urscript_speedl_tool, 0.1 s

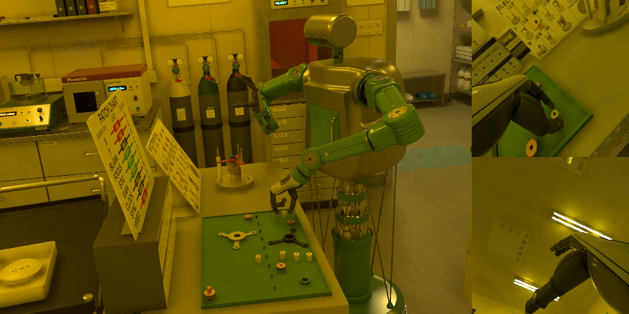R -21 354 1924, -85 -36 -37, 33 -93 15, 96, tips 15 -12 123, 21 106 124, 4 106 125. L 106 671 1442, 1 99 12, 99 0 -11, 14, tips 15 -26 124, 15 -68 126, 6 -43 74. Base. Camera 702, -2 31 95, 100 8 0

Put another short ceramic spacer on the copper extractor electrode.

speedl(in_tool([0.000, 0.000, 0.000, 0.00, 0.00, 0.00]), a=5) # right
rq_move(0) # right
set_thumb([0.000, 0.000, 0.000]) # right
set_index([0.000, 0.000, 0.000]) # right
set_middle([0.000, 0.000, 0.000]) # right
speedl(in_tool([-0.008, -0.003, 0.006, 0.00, 0.00, 0.00]), a=5) # left
rq_move(217) # left
set_thumb([0.000, 0.000, 0.000]) # left
set_index([0.000, 0.000, 0.000]) # left
set_middle([0.000, 0.000, 0.000]) # left
set_base([0.000, 0.000, 0.00])
